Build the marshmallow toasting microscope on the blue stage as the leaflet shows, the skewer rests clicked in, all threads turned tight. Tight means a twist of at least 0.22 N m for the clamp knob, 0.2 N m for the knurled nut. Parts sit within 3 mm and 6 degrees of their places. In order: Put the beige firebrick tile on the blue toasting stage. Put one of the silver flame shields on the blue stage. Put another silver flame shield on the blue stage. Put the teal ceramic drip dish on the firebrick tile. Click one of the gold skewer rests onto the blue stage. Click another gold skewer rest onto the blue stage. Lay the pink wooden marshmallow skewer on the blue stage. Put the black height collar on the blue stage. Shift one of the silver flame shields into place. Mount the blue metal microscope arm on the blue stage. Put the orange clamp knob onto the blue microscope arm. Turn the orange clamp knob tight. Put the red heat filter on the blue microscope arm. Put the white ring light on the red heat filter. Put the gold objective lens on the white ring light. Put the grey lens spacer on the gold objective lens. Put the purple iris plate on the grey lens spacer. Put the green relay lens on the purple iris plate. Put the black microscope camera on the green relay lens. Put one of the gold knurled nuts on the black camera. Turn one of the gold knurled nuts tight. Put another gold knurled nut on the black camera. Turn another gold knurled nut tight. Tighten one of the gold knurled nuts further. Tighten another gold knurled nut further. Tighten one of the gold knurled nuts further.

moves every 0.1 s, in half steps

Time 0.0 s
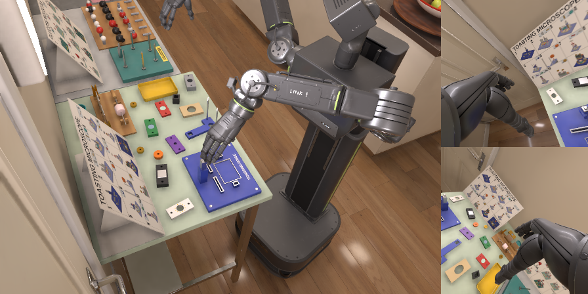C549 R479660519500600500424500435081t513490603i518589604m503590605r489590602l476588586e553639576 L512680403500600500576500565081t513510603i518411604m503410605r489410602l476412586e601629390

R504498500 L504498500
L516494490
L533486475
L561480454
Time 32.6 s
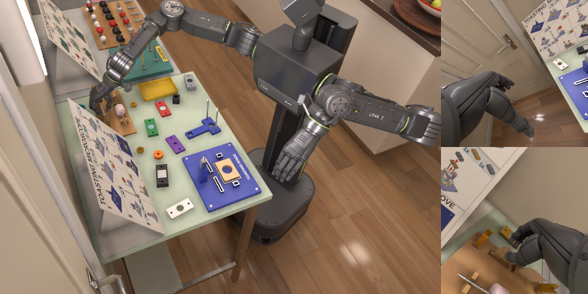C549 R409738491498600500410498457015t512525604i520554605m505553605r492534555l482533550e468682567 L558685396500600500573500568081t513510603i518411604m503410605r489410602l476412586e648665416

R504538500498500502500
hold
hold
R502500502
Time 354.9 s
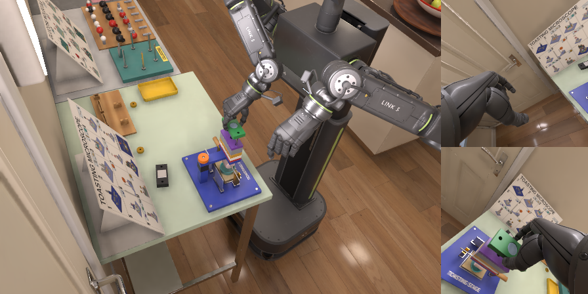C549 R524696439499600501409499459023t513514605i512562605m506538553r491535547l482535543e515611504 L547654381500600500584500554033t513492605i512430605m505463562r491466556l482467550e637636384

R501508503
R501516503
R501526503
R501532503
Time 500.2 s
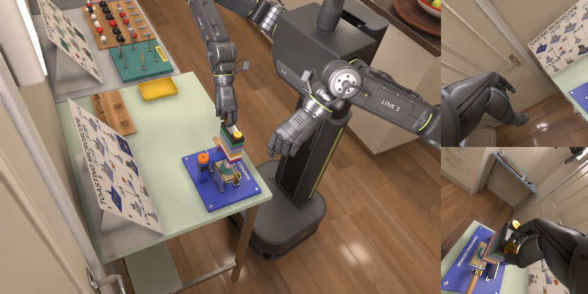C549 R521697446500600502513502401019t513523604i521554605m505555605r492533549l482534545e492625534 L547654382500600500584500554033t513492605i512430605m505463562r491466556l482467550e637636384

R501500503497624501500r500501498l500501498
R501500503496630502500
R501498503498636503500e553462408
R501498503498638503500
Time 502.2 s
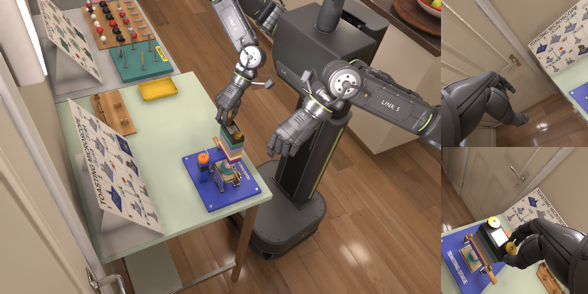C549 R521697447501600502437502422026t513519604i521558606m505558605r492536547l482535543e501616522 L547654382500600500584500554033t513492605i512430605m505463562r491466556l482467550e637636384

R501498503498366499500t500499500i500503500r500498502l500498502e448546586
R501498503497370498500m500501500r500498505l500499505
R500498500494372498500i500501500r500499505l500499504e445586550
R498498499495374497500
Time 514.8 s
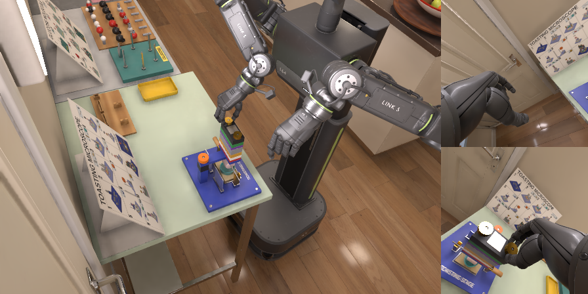C549 R521698446500600500408500462018t510522604i520553605m505554605r492534552l483533547e508613510 L547654381500600500584500554033t513492605i512430605m505463562r491466556l482468550e637636384

R500498504500540500500t506524491i499489496m500489494r500500498l500500498e541482469
R500498504500534500500t508527490i498488496m499487494r499500498l500500498e543480473
R500498504500524500500t509528488i498487495m499486493r499500498l500500498
R500498504m499485493r500500498
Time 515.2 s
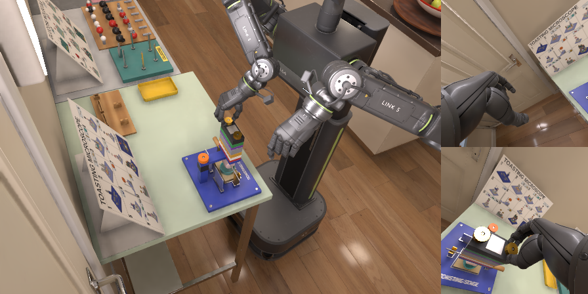C549 R521698446501600500402500480017t508523604i520552605m506554605r492534550l482533545e514611506 L547654381500600500584500554033t513492605i512430605m505463562r491466556l482467550e637636384

Rt511528488r500501498l500501499
Rl500501499
hold
Rt512528488r500501499l500501499
R500498504500506500500t513533484i496485493m498482491
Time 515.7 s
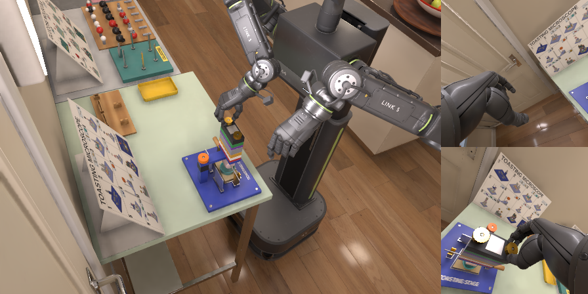C549 R521698446501600500402500482017t508523604i521551605m506554605r492535548l482534543e515610506 L547654381500600500584500554033t513492605i512430605m505463562r491466556l482467550e637636384

R500498504500520500500t514534483i496484493e516498486
R500498504500532500500r500501499e527494477
R500498504500542500500
R500498504500538500500t515535482e510508476
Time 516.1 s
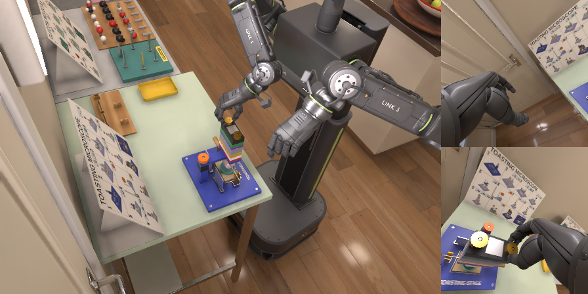C549 R521698446501600500400501498016t506524603i522551604m507555605r492536547l482535543e518610503 L547654381500600500584500554033t513492605i512430605m505463562r491466556l482468550e637636384

R500498504500528500500t517534482m497481490
hold
Rt519535482m496480490
hold
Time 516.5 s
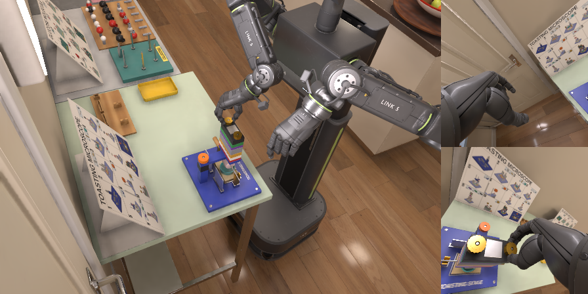C549 R520698446501600500400501506016t507523603i522551604m509554605r492536547l482535543e518611502 L547654382500600500584500554033t513492605i512430605m505463562r491466556l482468550e637636384

hold
hold
R501496503500500500500t515530487i496486494m495483492
R502492504500492500500t507512497i498495498m498494497e507490507
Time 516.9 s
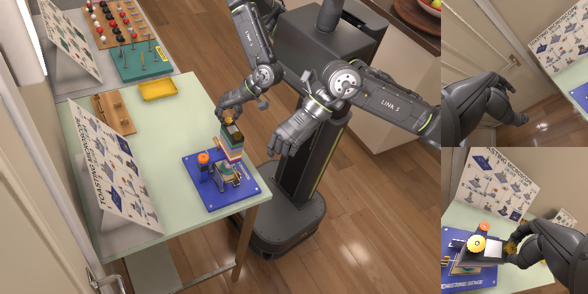C549 R520698447500600500400500506016t507523604i521552605m507552604r492536547l482535543e518611502 L547654382500600500584500554033t513492605i512430605m505463562r491466556l482468550e637636384

R502492504500456500500t500499500i501500500m501501500e495484530
R501492503500416500500t500499500i500501500m502503500e472486556
R502494504500382500500t500498500i500501500m502502500e422516583
R501496506498366499500t500499500i500502500m501502500e396540602
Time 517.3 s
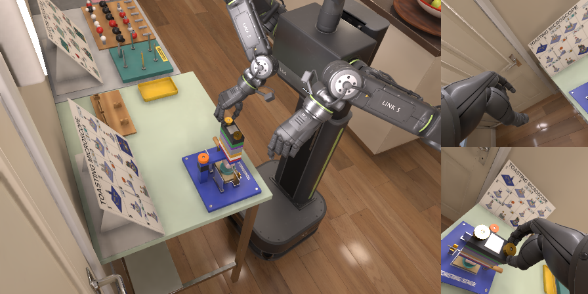C549 R521697446500600501407501463022t507521604i522554605m509557605r492536547l482535543e514609508 L547654381500600500584500554033t513492605i512430605m505463562r491466556l482468550e637636384

R501500506498360499500t500495500i500504500m501505500r500500501l500500501
R500500504498358499500t503496500i499507500m498506500r500499504l500500502
R502500504497358501500t504498500i498505500m497503500r500499503l500499502e428550603
R502498504497358501500t504500500m497500500r500498505l501498505
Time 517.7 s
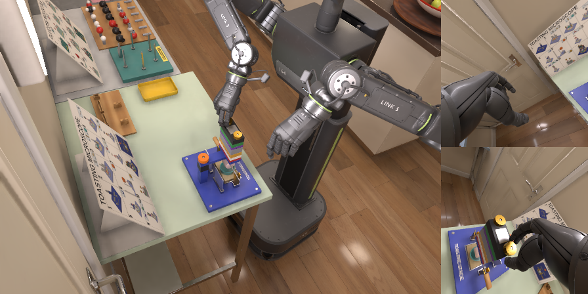C549 R521697447500600502460502409031t510517604i521561605m507562605r492535550l482534545e499617525 L547654382500600500584500554033t513492605i512430605m505463562r491466556l482467550e637636384

R502498504496364500500m498499500r500500503l500499503
R499496502494372498500r500501503l500500503e439588556
R497496501495374497500r500500502l500500501e427630537
R496498500495370497500l500500501
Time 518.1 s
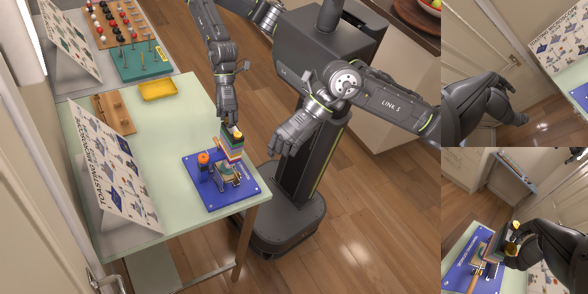C549 R521697447499600502529502404031t512517604i520561605m506561605r492535554l482533548e490628535 L547654382500600500584500554033t513492605i512430605m505463562r491466556l482468550e637636384

R496498502498364496500t501501500l500500501
R501498503499358494500r500499501e468618449
R505498503499356494500l501500501
R508498503499354494500e504558403
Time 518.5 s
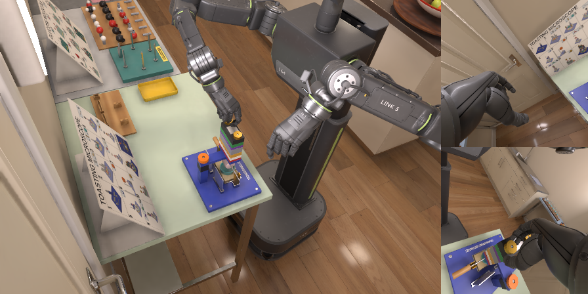C549 R520697447498600501587502450030t512518604i520561605m506561605r492534555l482533550e484648530 L547654382500600500584500554033t513492605i512430605m505463562r491466556l482467550e637636384

R506500502499382494500e514524410
R505502503499424494500
R503504502
hold
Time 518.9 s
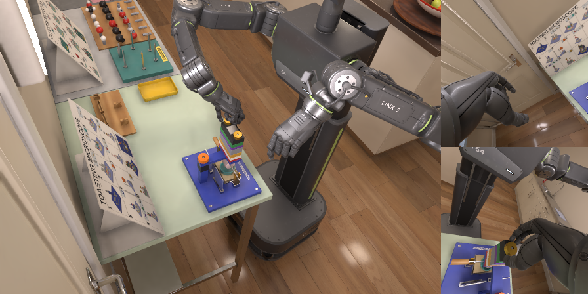C549 R521698446501600499600499491030t512518604i520561605m506560605r492534555l482533550e485651519 L547654381500600500584500554033t513492605i512430605m505463562r491466556l482468550e637636384

Rt500500501
Rm499500501
hold
Rm499501501
Rt500501500m500500501
R501502503502500501500t500506500i500496501m500496501
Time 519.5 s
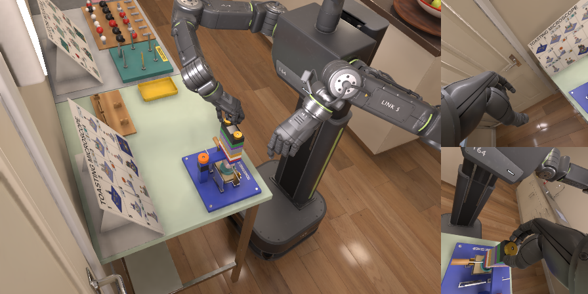C549 R521698447501600500600499491029t512519605i520561605m505560605r492534555l482533550e485651519 L547654382500600500584500554033t513492605i512430605m505463562r491466556l482468550e637636384

Ri500496500m500496500
R501504503502510501500t500506500i500495500m500495500
R501504503501524503500t500500499i500494500m500495500
R501502503501536503500t500500499m500496500
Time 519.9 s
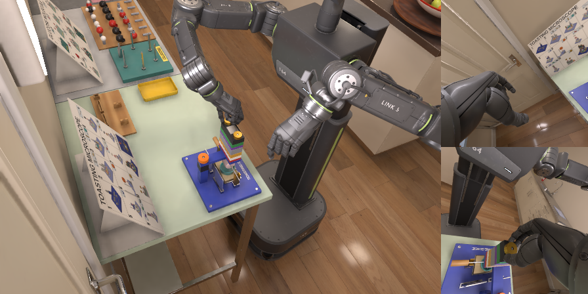C549 R521698446500600500599500485021t512521605i520555606m505555605r492534555l482533550e485651519 L547654381500600500584500554033t513492605i512430605m505463562r491466556l482468550e637636384

R501502503502544501500t500503499i500499499m500501500
R500504504500546500500t502516496i499495498m500496498r500500499l500500499e495484535
R498502503500548500500t504527491i498490496m500491496r500500498l500500498
R501502503500548500500t506533486i498486495m499486494r500500497
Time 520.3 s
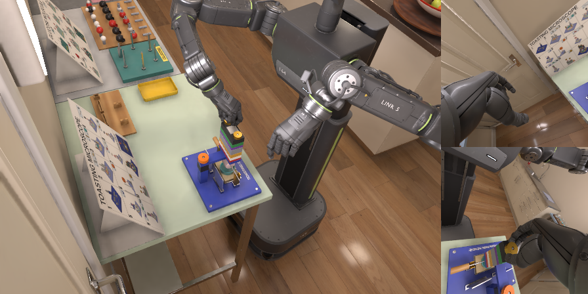C549 R521698447500600500592500461019t511524604i520554605m506556604r492534554l482533548e484649525 L547654382500600500584500554033t513492605i512430605m505463562r491466556l482468550e637636384

R501502503500550500500t506531487m499486495l500500498
R501502503500550500500i497486495r500500498l500500498
R502502501500550500500r500500498
R502502501500548500500t508530487r500500498l501501498e505468527
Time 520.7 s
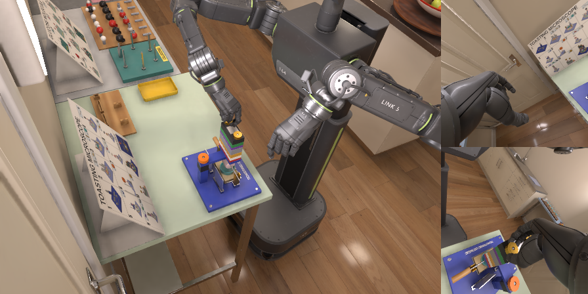C549 R521698447500600500579501438017t508524604i520553605m505555604r492534551l482533546e484646530 L547654382500600500584500554033t513492605i512430605m505463562r491466556l482467550e637636384

R500502500500548500500
R500502500500548500500t511530487r500500498l500500498
R499500502500550500500
R499500502500550500500
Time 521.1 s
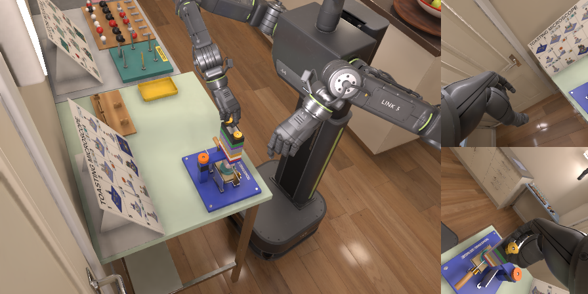C549 R521698447500600501561501420017t508525604i520553605m505555604r492534549l482534544e486640533 L547654382500600500584500554033t513492605i512430605m505463562r491466556l482468550e637636384

R499500502500550500500t512530487r499501499l500501499e521444511
R499500502500540500500
hold
hold
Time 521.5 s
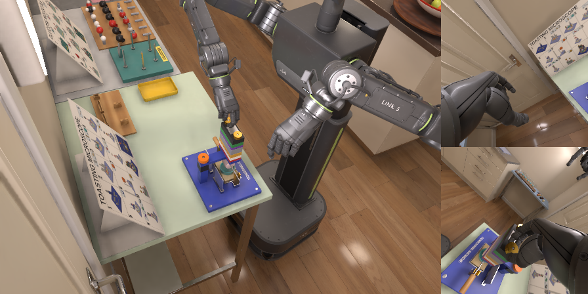C549 R521698447500600501544501410017t510525604i520553605m505555605r491534548l482535543e488632535 L547654382500600500584500554033t513492605i512430605m505463562r491466556l482468550e637636384

Rm500485494r500501499l500501499
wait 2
Rt508522492i498490497m499489496
Rt502507498i499497499m499497499
Rt500499500i500501500m500501500
Rt500499500i500501500m500501500
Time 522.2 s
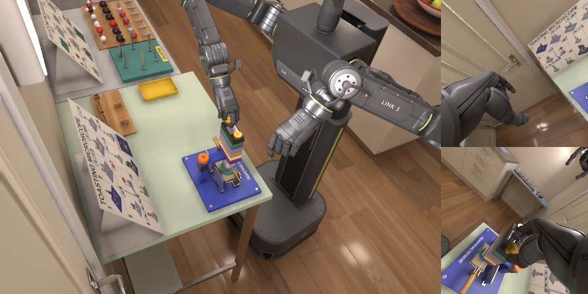C549 R521698447500600501543501410019t509523604i520554605m505556605r491535547l482536543e489632535 L547654382500600500584500554033t513492605i512430605m505463562r491466556l482468550e637636384

Rt501498500i500502500m500502500
Rt501498500i500503500m500502500
Rt501493500i500508500m500507500r500500501l500499502
Rt502494500i499510500m500509501r500499504l500499503
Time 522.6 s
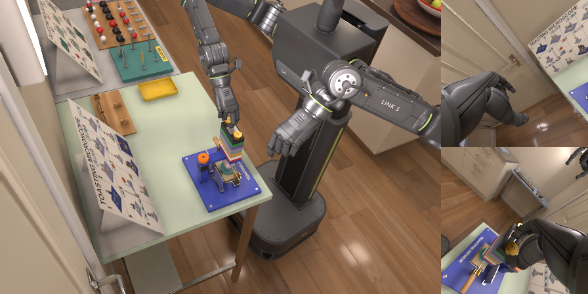C549 R521698447500600501543501410027t510518604i520556604m505560604r492535548l482535544e489632535 L547654382500600500584500554033t513492605i512430605m505463562r491466556l482468550e637636384

Ri499511501m500510501r500499503l500499503
Ri499510501m500508501r500499505l501498503
R502498501t501500500i499507501l501498503
R502482501m500503501r500500504l500499503
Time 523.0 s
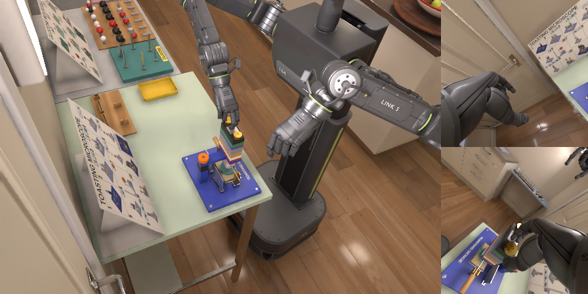C549 R521697447500600501543501410039t512516604i519566605m505568605r492534553l482533548e489632535 L547654382500600500584500554033t513492605i512430605m505463562r491466556l482467550e637636384

R502468501r500500502
R502466501i501498500m500497500r500500502l500500501
R502478504i501495500m500494500l501500501
Ri501495500m500494500
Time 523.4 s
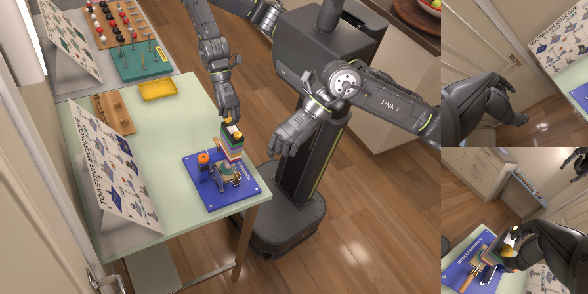C549 R521693447500600501543501410036t512516604i520565606m505565605r492534556l482533549e489631536 L547654382500600500584500554033t513492605i512430605m505463562r491466556l482467550e637636384

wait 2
Ri500499500
hold
Rt500497501i499504501m500495498
Rt500488501i497513501m499483487
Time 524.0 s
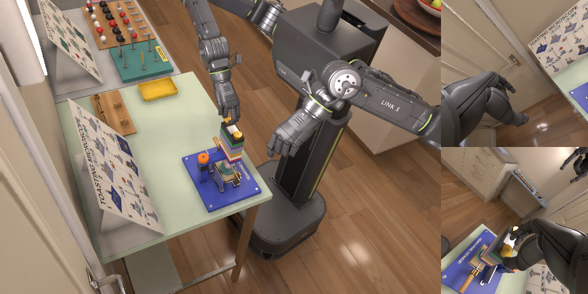C549 R521693447500600501543501410036t512514605i519566606m505559604r492534556l482533550e489631536 L547654382500600500584500554033t513492605i512430605m505463562r491466556l482468550e637636384

Rt500480500i496521499m499477474
Rt500478498i495521497m500481463
Ri495513497m501491474
hold
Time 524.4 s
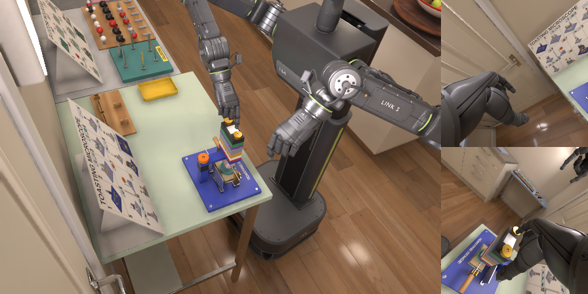C549 R521693447500600501543501410058t512491604i513588604m505537567r492534556l482533550e489631536 L547654382500600500584500554033t513492605i512430605m505463562r491466556l482467550e637636384

Rm500499495
Rm500500496
hold
hold
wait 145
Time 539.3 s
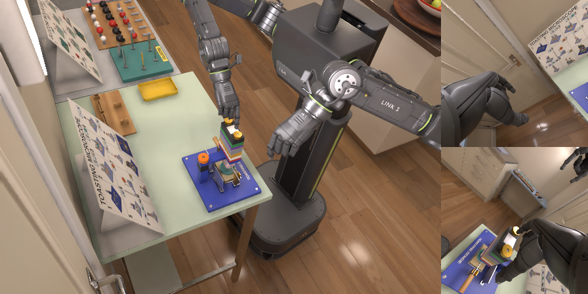C549 R521693447500600501543501410060t512490603i513589604m505537562r492534556l482533550e489631536 L547654382500600500584500554033t513492605i512430605m505463562r491466556l482467550e637636384

R499498502505500489500t500503501i500497501
R496498500510498476500t500511502i500488502
R494498498517496466500t500516501i500483501e480550487
R494498498518494460500i500486500
